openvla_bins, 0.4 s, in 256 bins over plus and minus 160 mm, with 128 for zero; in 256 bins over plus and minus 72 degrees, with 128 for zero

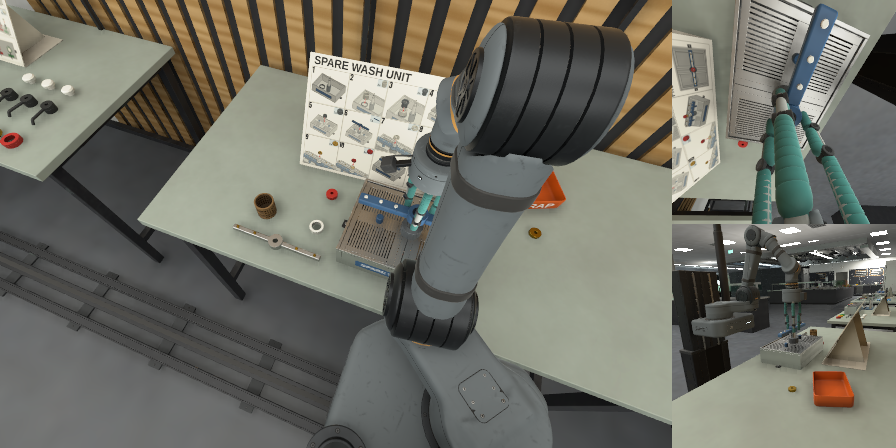R 182 -24 714, 0 49 87, 63 68 -38, 49. Base. Camera 1579, 0 -49 -87

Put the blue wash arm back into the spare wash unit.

127 138 146 128 128 128 78 128 128 128
